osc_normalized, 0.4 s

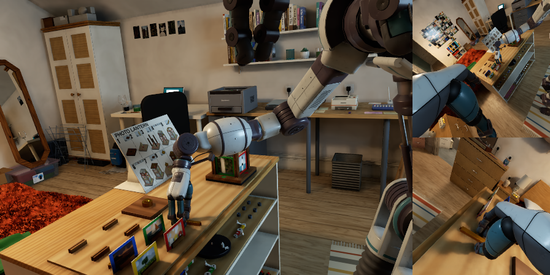R 573 -198 30, 0 0 -100, 21 98 0, 25, tips 21 35 153, 34 81 154, 9 81 155. L 247 454 572, 0 0 -100, -71 70 0, 119, tips 22 14 152, 30 -130 154, 6 -130 154. Base. Camera 294 758 568, 17 -95 -25, -98 -16 -8

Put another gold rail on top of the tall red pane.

[0.000, 0.000, -0.005, 0.000, 0.000, 0.000, 0.75, 0.004, 0.028, 0.000, 0.000, -0.028, 0.000, 0.000, -0.043, 0.000, 0.000, 0.000, 0.000, 0.000, 0.000, 0.000, -1.00, 0.000, 0.000, 0.000, 0.000, 0.000, 0.000, 0.000, 0.000, 0.000, 0.000, 0.000, 0.000]
